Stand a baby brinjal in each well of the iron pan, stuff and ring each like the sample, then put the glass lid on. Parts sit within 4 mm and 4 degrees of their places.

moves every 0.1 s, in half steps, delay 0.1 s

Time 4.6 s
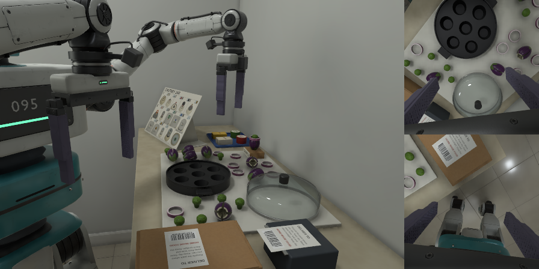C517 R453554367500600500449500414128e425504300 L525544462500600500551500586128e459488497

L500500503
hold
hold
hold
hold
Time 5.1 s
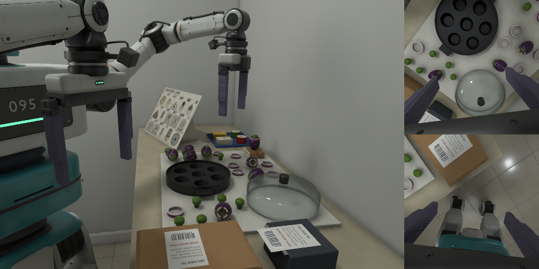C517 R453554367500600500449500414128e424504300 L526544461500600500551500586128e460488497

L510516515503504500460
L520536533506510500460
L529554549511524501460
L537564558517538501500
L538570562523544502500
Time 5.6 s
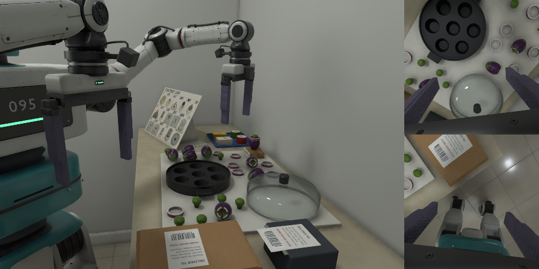C517 R453554367500600500449500414128e424504300 L532555471500600508566494575107e464493498

L538570562525548505460
L539570564525550507472
L539570564526548509500
L538568562526548512500e533512480
L539568564525548513500e534512476
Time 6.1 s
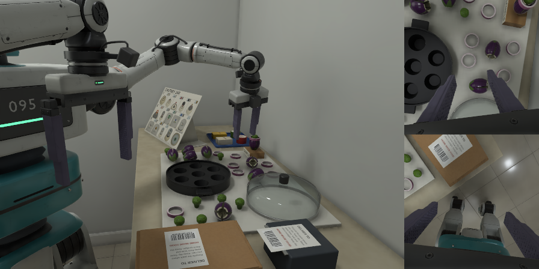C517 R453554367500600500449500414128e424504300 L542575488500595531593488535060e473498494

L539568564526546515500
L538566562524544516500
L534560555520536514500
L531552548513526509500
L524538534507514505500
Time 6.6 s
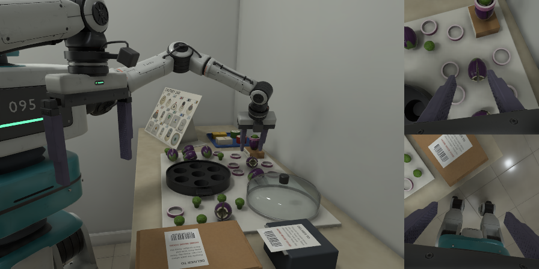C517 R453554367500600500449500414128e424504300 L552592504502587549600499498060e483505487

L517524522504506502500
L508510509
hold
L500500500
hold
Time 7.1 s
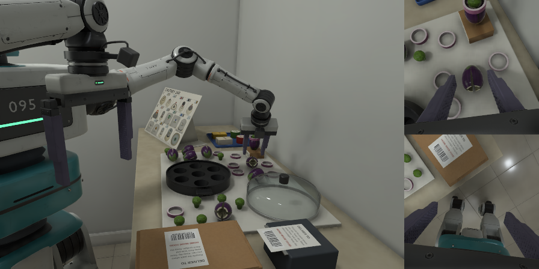C517 R453554367500600500449500414128e424504300 L554595507502586550600500495060e485507486

L500504500
L500516500
L498528501497500500500
L498538501
L500544500500500500497
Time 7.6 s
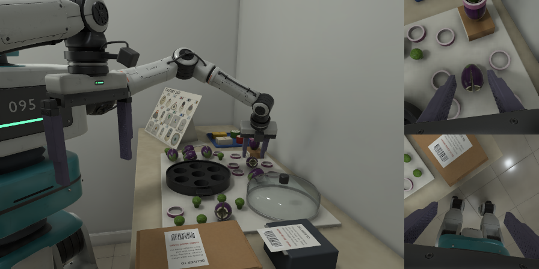C517 R453554367500600500449500414128e424504300 L554601508502587549600500496060e486509486

L500538500500500500500
L502528499500500500497
L500518500499500498497
L500508500
L500502500500500500497
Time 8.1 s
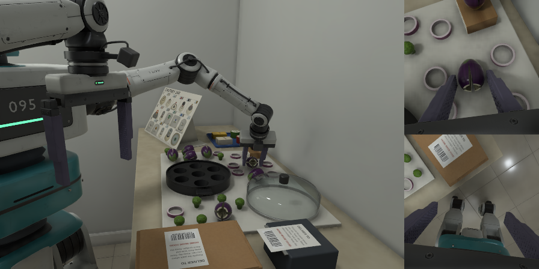C517 R453554367500600500449500414128e424504300 L554608508502587549600500496057e488512485

hold
L502500499500500500497
L500500500
L500500500500500500497
hold
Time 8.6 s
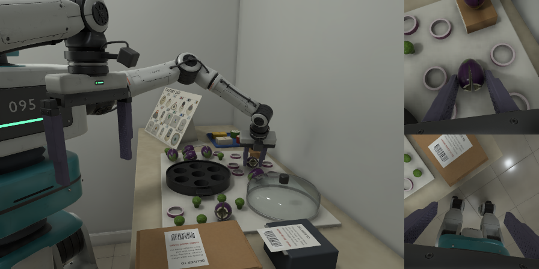C517 R453554367500600500449500414128e424504300 L554608508502587549600500496049e488512484

L500500500500500500497
hold
L500500500500500500497
L500500500500500500497
L500500500500500500497
L500498500500500500497
L500488500500500500497
L497472500497500500497
L492456497489500499497
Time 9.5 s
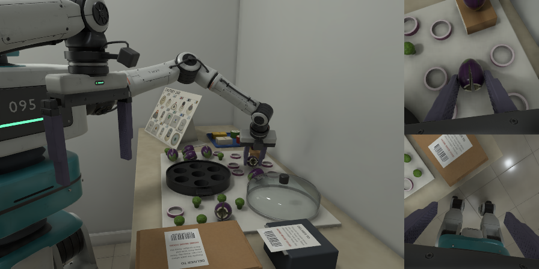C517 R453554367500600500449500414128e424504300 L554605507502587549600500496048e486511486

L483446493480498499497
L477456488476496497497
L473474487475496495497
L473482487473496497497
L474482485475496498497e459514538
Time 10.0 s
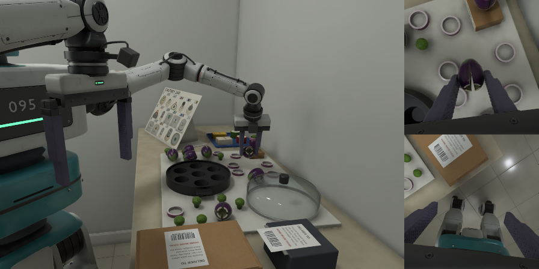C517 R453554367500600500449500414128e424504300 L548595504504596528600496499048e473513501

L473482481473496499497e461492526
L468486478469496498497e460476521
L465490480469494498497e456466517
L462490483469494498497e456470517
L451492477461494497497e446474520
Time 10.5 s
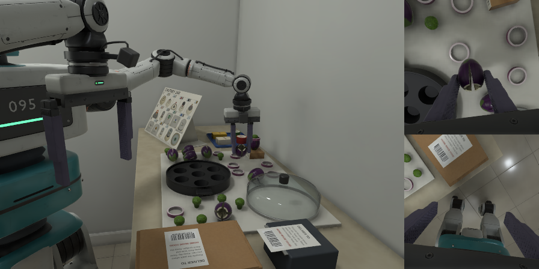C517 R453554367500600500449500414128e424504300 L539592499506600500600494504048e462508507

L437496467448492498497e436480524
L429498464441492499497e434492525
L429500464439492500497
L436502466446492502497e446520523
L444504469457494503497e450530522
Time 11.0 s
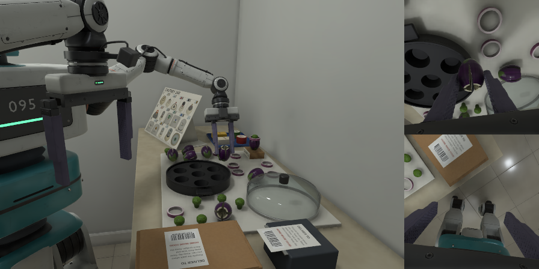C517 R453554367500600500449500414128e424504300 L521591489510586450599497515048e444507514

L456510477473498502497e462530517
L471516485487500500497e478522511
L485514492496500501497e491512505
L494506500498500501497
L498500501501500502497
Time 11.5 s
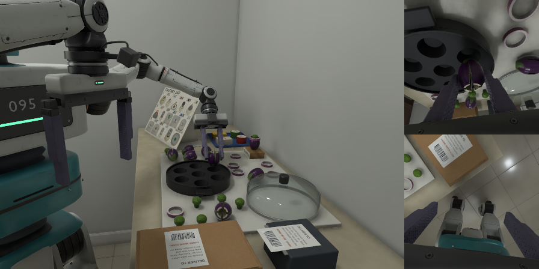C517 R453554367500600500448500414128e424504300 L514594486510578439599500516048e438512516

L500498500501500502497
L500500500500500500497
L501500502500500500497
hold
L500508500500500500497
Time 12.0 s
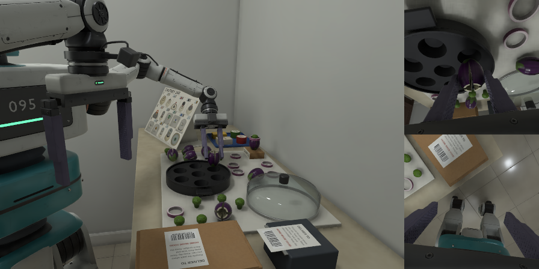C517 R453554367500600500449500414128e424504300 L514594486510579439599500516048e439512516

L500518497499500498497
L502526499e500524506
L500530500
L500526500
L500522500500500500510
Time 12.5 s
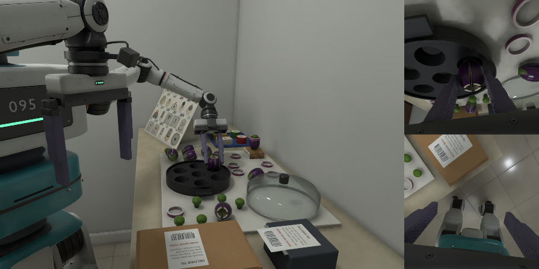C517 R453554367500600500449500414128e424504300 L514601486510578439599500516048e439516517

L502516499502500499508
L500508500
L500502500500500500500
hold
hold
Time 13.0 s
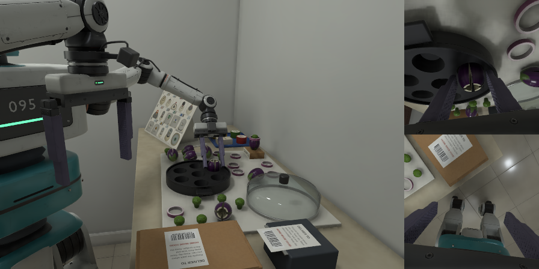C517 R453554367500600500449500414128e424504300 L514603486511578439599499516056e440517517

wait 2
L500486500
L497468503500500500504
L489456509
L477452520
L450466546e444498506
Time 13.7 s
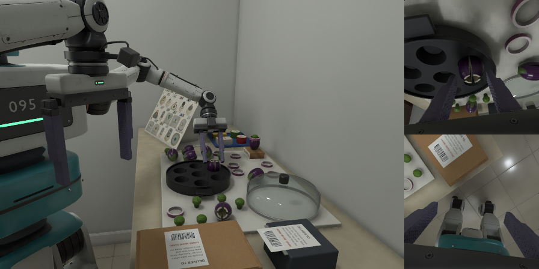C517 R453554367500600500448500414128e424504300 L513596487511579439599499516060e435513517

L423486570498498501500e429506506
L408502583498496501500e426520506
L405508585
L405510585500498500500
L407510585
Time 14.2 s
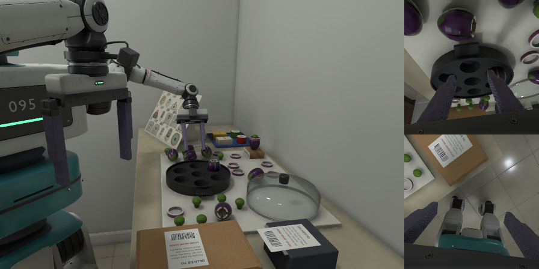C517 R453554367500600500449500414128e424504300 L490593507512578439598499519060e416517518

L416510578500498503500
L430508563500498503500e482504497
L451506545e490500498
L470504529e496500498
L485502513
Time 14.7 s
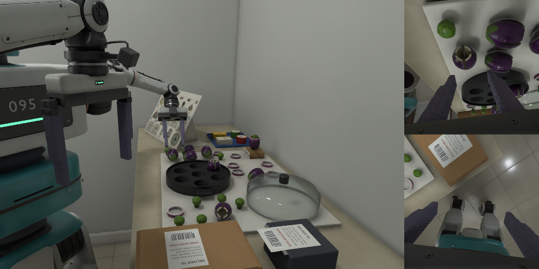C517 R453554367500600500449500414128e424504300 L472595525513578439598500520060e411519518

L495500504
hold
hold
L501514502
L501530502500502500500
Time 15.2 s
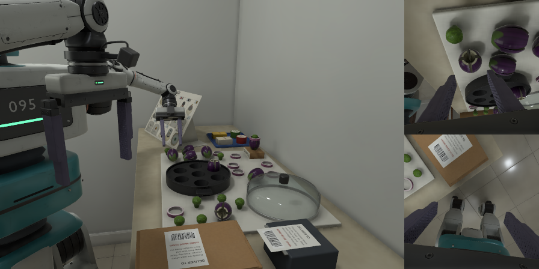C517 R453554367500600500449500414128e424504300 L470596526513578439598500520060e411519518

L500540500
L502544499500502500497
L500538500500500500497
L500528500
L500518500
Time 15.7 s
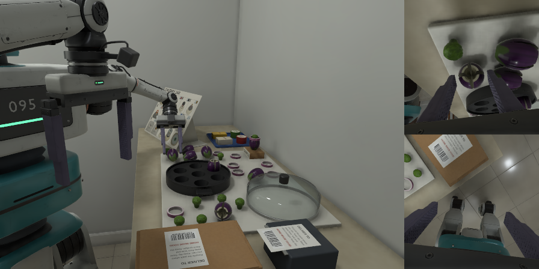C517 R453554367500600500449500414128e424504300 L470606526512578438598500519060e413525519

L501510502
L500504500500500500497
hold
L500500500500500500497
hold
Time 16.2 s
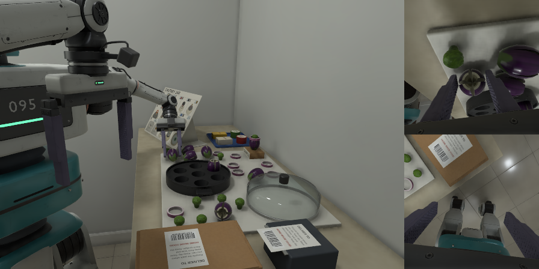C517 R453554367500600500448500414128e424504300 L471608526512578439598500519051e413526519

L500500500500500500497
hold
L500500500500500500497
hold
L500500500500500500497
L500496500500500500497
L500484500500500500497
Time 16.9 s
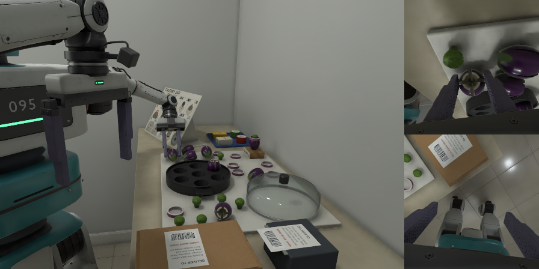C517 R453554367500600500449500414128e424504300 L471608526512578439598500519048e413526519

L502468499503500500497
L508452491518500503497e481438490
L517442483534500505497
L529448467548502509497
L539460456557502511497
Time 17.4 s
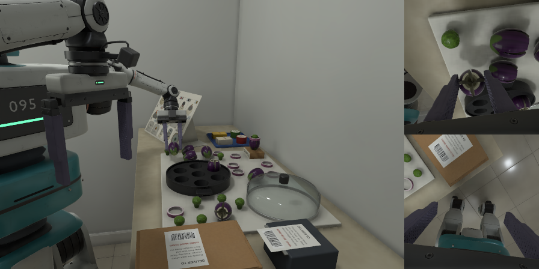C517 R453554367500600500449500414128e424504300 L472598524510586450598500519048e409513516

L548472448566502512497
L552482441569502512497
L552492434566502512497e608410454
L550500433563502514497e625458474
L548502442557502511497e629510494
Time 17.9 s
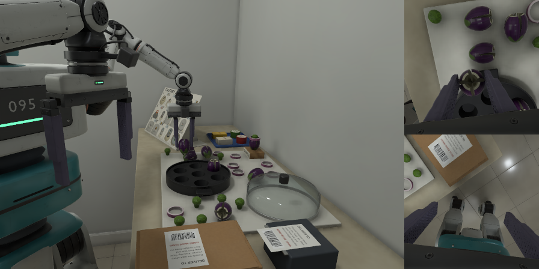C517 R453554367500600500448500414128e424504300 L486591508497599516599500516048e430482503

L547502451552500508497e631536498
L538508462537500503497e608542496
L525516473518500500497
L512512487506498500497
L505506496500498500497
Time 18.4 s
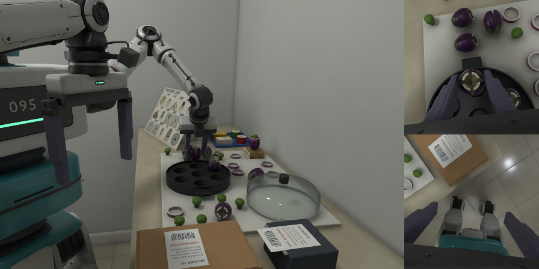C517 R453554367500600500449500414128e424504300 L496594497492587549599500515048e455492503

L502500499499500498497
L499500498499502498497
L499500498500500500497
L500500500500500500497
L500500500500500500497
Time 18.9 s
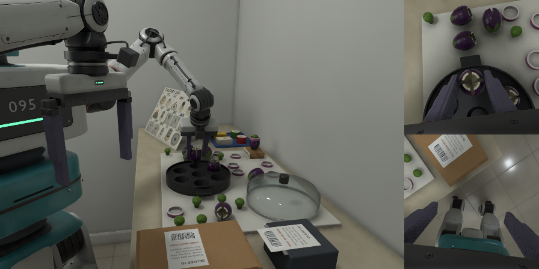C517 R453554367500600500449500414128e424504300 L496594496492587549599500516048e455492503

L500506500498500501497
L500516500498500501497
L500526500497500500497
L501532502497500500497
L500528500498500501497
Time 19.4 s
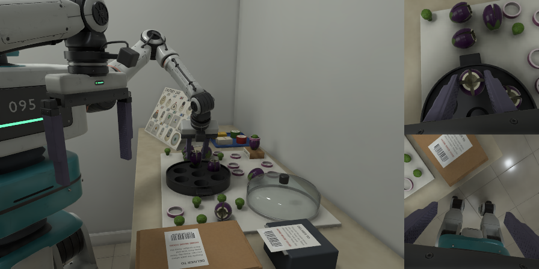C517 R453554367500600500449500414128e424504300 L496599496492587548599500516048e457494503

L500522500500500500508
L501514502
L500508500
hold
hold
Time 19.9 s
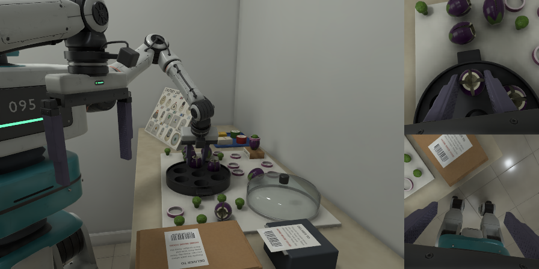C517 R453554367500600500449500414128e424504300 L496603497492588548599501516056e458497504

L500500500
hold
hold
L500488500
L500472500500500500504
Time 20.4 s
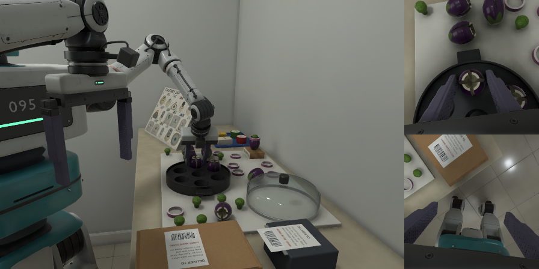C517 R453554367500600500448500414128e424504300 L496603497492588548599501516056e458496504

L501458507497500500500
L504454520492500499500
L511466546476496494500
L516482571462494490500
L521496585453494488500
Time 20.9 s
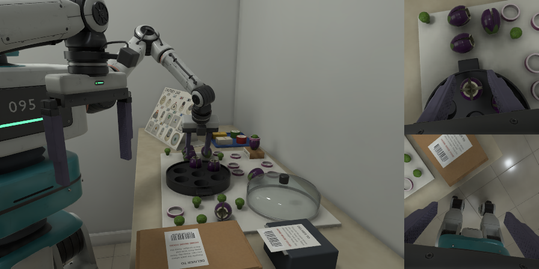C517 R453554367500600500449500414128e424504300 L498593504494593536598500517060e442488505

L525504593450494488500
L525508590451494487500
L522510584454494490500
L519508576461494492500
L518506569468496493500
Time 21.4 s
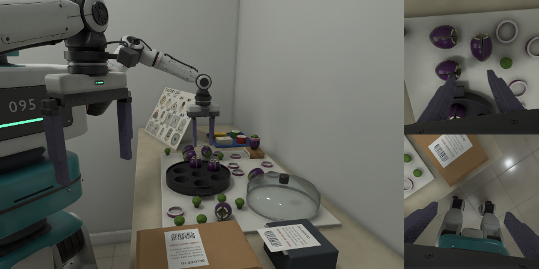C517 R453554367500600500449500414128e424504299 L504595528503599490597499524060e435504515

L515502554479498494500
L510502539492500497500
L504500523500500500500
hold
hold
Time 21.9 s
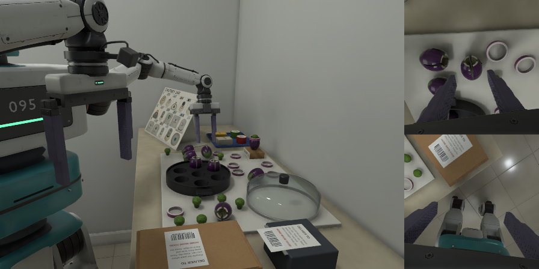C517 R453554367500600500449500414128e424504300 L507595538506597476597500526060e441512516

hold
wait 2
L501500502
hold
hold
L500514500497502500500
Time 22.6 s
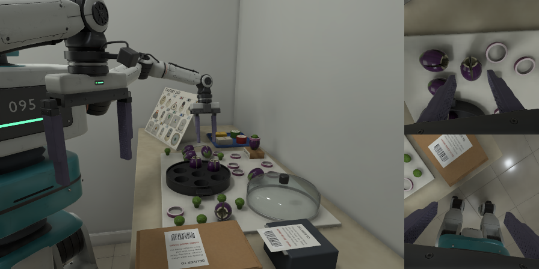C517 R453554367500600500449500414128e424504300 L507595539506597477597500526060e441512516

L500530500497506500500
L500540500500506500500
L500542500500504500497
L500538500500504500497
L501528502
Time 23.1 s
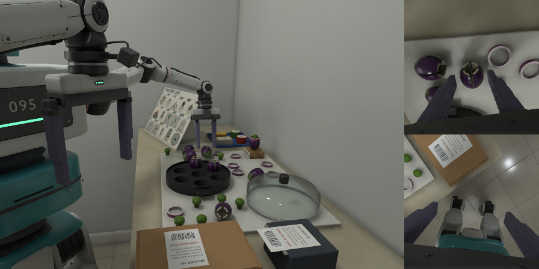C517 R453554367500600500449500414128e424504300 L507604539505597475598500522060e444517516

L502518499500500500497
L500508500500498500497
L500502500500500500497
L500500500500500500497
L500500500500500500497
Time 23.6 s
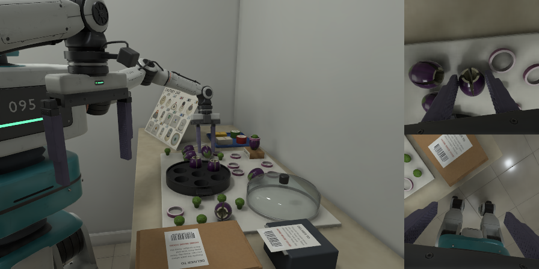C517 R453554367500600500448500414128e424504300 L507608538505597475598500521051e445518516

L498500501502500499497
L498500501502500499497
L500500500500500500500
L500500500498500501497
L502500499500500500497
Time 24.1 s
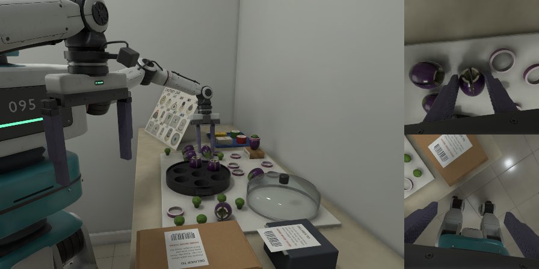C517 R453554367500600500449500414128e424504300 L507608539505597475598500521048e444518516

L500500500500500500497
L500498500500500500497
L500486500500500500497
L499468498501498502497
L495446491501490510497
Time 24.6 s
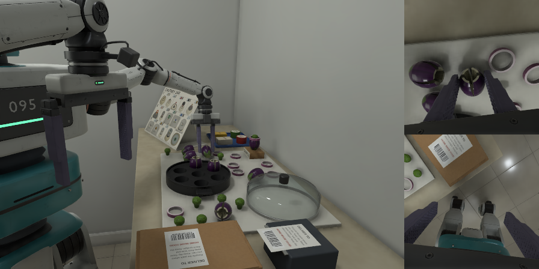C517 R453554367500600500449500414128e424504300 L507606539505597475598500522048e443516516

L490430482500478521497
L482430468503466534497e517462486
L475440453507456544497e524462482
L469456440509452547497e522470483
L467470431514452546497e521474484
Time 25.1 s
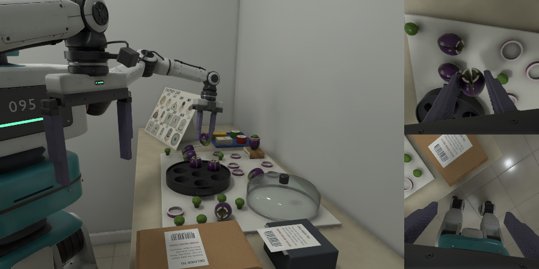C517 R453554367500600500449500414128e424504300 L503589530484596478583525549048e447507513

L463482426516452547497
L461488425519452547497
L463496424524454546497
L466500424526456546497
L466500424529456546497
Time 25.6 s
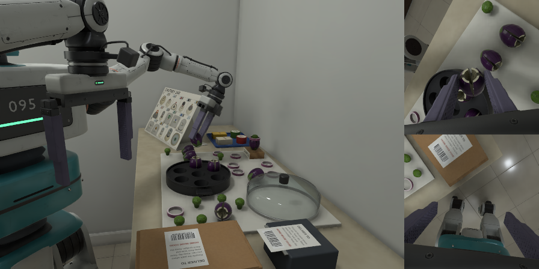C517 R453554367500600500449500414128e424504300 L493585512455588482543538582048e453504510

L466500424534458545497
L466504427538462544497e544524486
L467510428537464542497e545522482
L471522433533470535497e544522480
L476530444526478527497e534530487
